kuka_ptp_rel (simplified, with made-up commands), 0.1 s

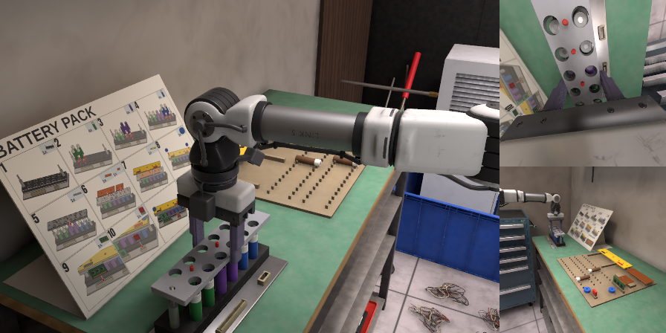R joints -76 98 94 79 81 87 96, 724 359 94, 1 0 -100, -99 14 -1, 59. Torso joints 614. Base. Camera 446 924 557, 33 -83 -45, -93 -37 0

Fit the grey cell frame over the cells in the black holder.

PTP_REL {A1 -0.15, A2 0.02, A3 -0.02, A4 0.13, A5 0.00, A6 -0.01, A7 0.01}
GRIP(50.4)
